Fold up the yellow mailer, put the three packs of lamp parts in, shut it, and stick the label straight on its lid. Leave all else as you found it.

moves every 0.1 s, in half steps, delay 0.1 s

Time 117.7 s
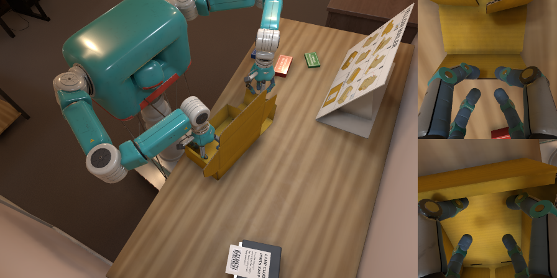C557 R472723382504600502509497600064t500461623i538500623m500538624r462500623e407675345 L523711433490599489401489497030t500521623i522500623m500478623r478500623e536661512

R504540494500482502500
R506544494500494500500
R504534498
R500522500
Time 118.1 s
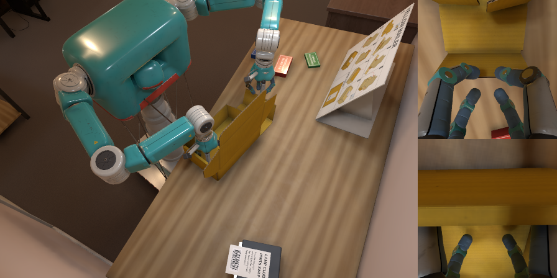C557 R474733381502600502497498600064t500461623i538500623m500538624r462500623e408679346 L523711433490599489401489497030t500521623i522500623m500478623r478500623e536661511

R498518500
R498524500
R498524500
R498524500
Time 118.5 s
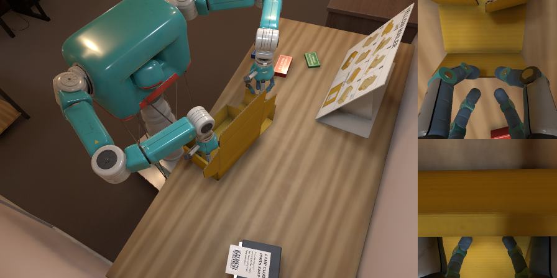C557 R474733381502600501497499600064t500461623i539500622m500538623r462500623e409680346 L523711433490599489401489497030t500521623i522500623m500478623r478500623e536661511

Rt500500501
Ri499500502
L500500498i499500500m500502500r502500500
Ri499500503m500501500 L498514496498500502500t500499500m500501500r501500500
L498530494t500496500i496500500m500505500r505500500
Rt500500501 L496538494498498502500t500495500i495500500m500506500r506500500
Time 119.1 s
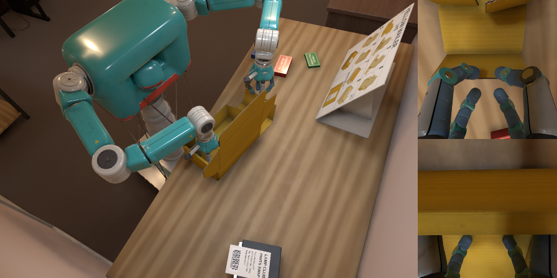C557 R474733381502600501497499600064t500461623i539500622m500538623r462500623e409680347 L522713433489599488401489497029t500521623i521500623m500479623r479500623e536662511

Ri499500503 L496536494498498502500t500495500i495500500
L498522496t500495500i495500500m500506500r506500500
Lt500495500i495500500m500506500r506500500
Ri499500503 Lt500495500i495500500m500506500r506500500
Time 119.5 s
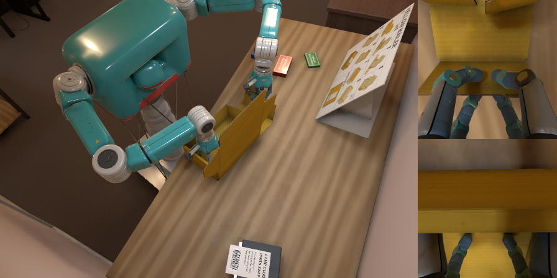C557 R474733381501600501497499600064t500461623i539500622m500539623r462500623e409680347 L522720432488598487401488497017t500515623i516500623m500485624r485500624e536666511

L500498500t500495500i495500500m500507499r506500499
Lt500495500i494500500m500507499r507500499
L500496498t500500499i494500500m500503499r506500499
L492488488504500498500t500499499i498500499m500503498r502500499
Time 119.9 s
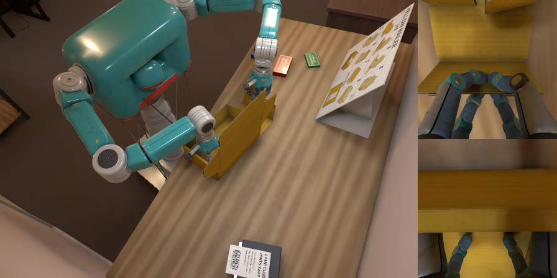C557 R474733381501600501497499600064t500461623i539500623m500539623r462500623e409680347 L521720432488598487401488497006t500510624i511500624m500491624r490500624e536666511

L483478479508500494500t500493496i491500494m500511494r509500494
L475468469515500485500t500488494i484500490m500517490r516500489
L468462463523500477500t500486492i480500487m500521486r521500486
Ri499500503 L462458458527500475500i481500488r520500487
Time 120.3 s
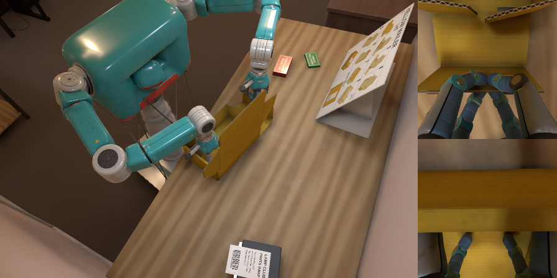C557 R474733381501600501497499600064t500461623i539500623m500539623r462500623e409680347 L518716429494600493400493496004t500509623i509500623m500492623r492500623e536663504

L460460456525500477500
L460466454519500481500m500520487
L462472456513500487500
L464478459508500494500
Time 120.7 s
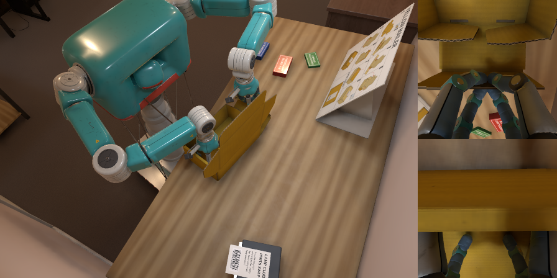C557 R474733381501600501496499600064t500461623i539500623m500539623r462500623e409680347 L511708421512599512401512496005t500510623i510500624m500492623r492500623e529656483

L464480459
L466486461e475480467
L471494465r519500488e477474475
L494502490492502506500t500497497i493500494m500507495r506500495e500486504
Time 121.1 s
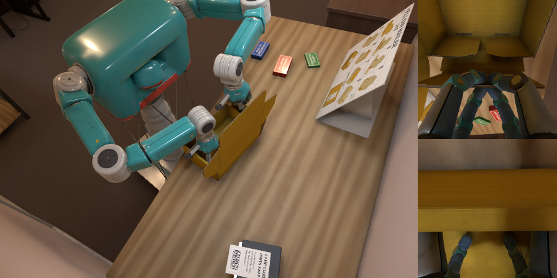C557 R474733381501600501496499600064t500461624i539500623m500539623r462500623e409680347 L504702413516597517402517497005t500511624i510500624m500492623r492500623e522651472

Rt500500499i500500503 L519508517490502510500t500521501i519500500m500480501r480500501
L533514535487502515500t500534501i537500500m500463501r462500501
L538512538485500515500t500532500i540500499m500458500r459500501
L540512540483500517500t500522498i526500499r473500499
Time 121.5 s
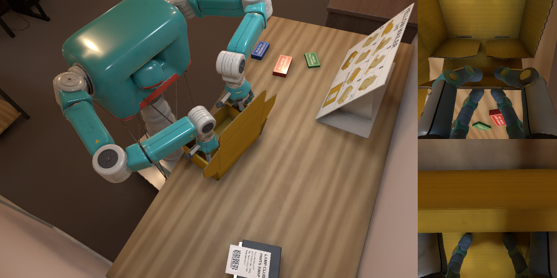C557 R474733381500600501496499600064t500461623i538500623m500539623r462500623e409680347 L506703415511599512401512497037t500528625i524500624m500478624r477500624e525650477

L540514538481500519500t500510498m500487498
L535516535479500521500i503500499r496500499
Rt500500501i501500503 L529512529477500521500t500501500i501500500
L517488515479500521500
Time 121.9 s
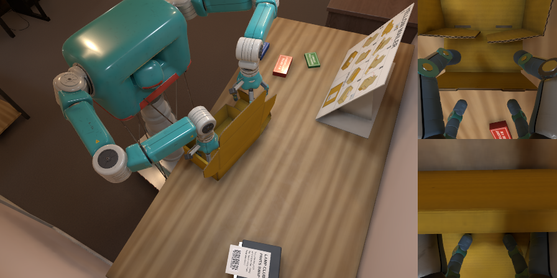C557 R474733381500600502496498600064t500461623i538500623m500539623r462500623e409680347 L514706423498600497400498496085t500549623i549500623m500450623r451500623e533655495

L504460502481500519500
L496448494483500517500
L496452500483500517500
Ri502500502 L497476522481500519500
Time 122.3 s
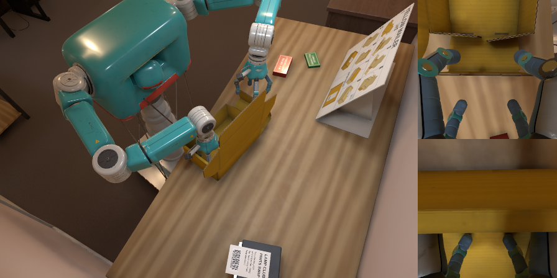C557 R474733381500600501497499600064t500461623i538500623m500539623r462500623e409680347 L515700425484597482401483497086t500549623i550500623m500450623r451500623e535656506

L494502546479500521500
L492514558479500523500
L494518558479502521500
L500526554477502521500
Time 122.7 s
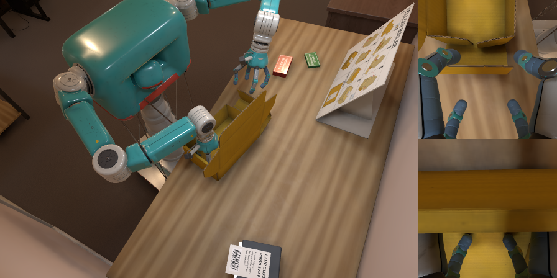C557 R474733381501600501497499600064t500462623i538500623m500539623r462500623e409680347 L513698433470589467405468501086t500549623i550500623m500450623r451500623e536659522

Ri502500503 L504536546477500521500
Rt500499500 L512546538479500521500
L515552527479500521500
L513556515479500521500
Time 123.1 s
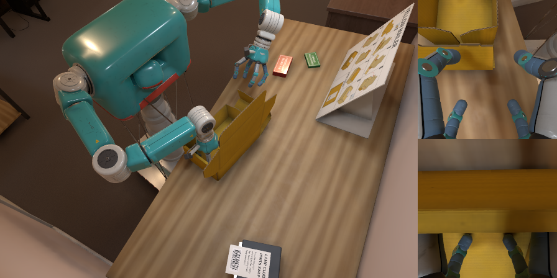C557 R474733381501600501497499600064t500461623i538500623m500539623r462500623e409680347 L513706443457577452411455508086t500549623i550500623m500450623r451500623e532665541

Ri503500503 L508558506479500521500e491542520
L498560496479502521500
L492556488479502521500
L494534490487500513500
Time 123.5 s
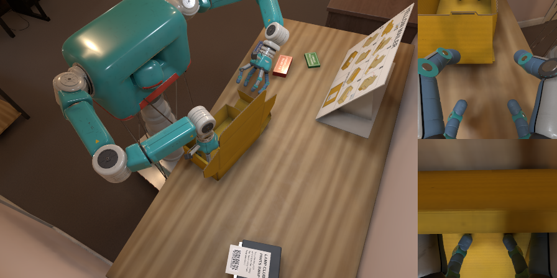C557 R474733381501600501497499600064t500461623i538500623m500539623r462500623e409680347 L515718445446560441419444517086t500549623i550500623m500450623r451500623e530675547

hold
hold
hold
L486498489t500504500i504500500m500496500r496500500
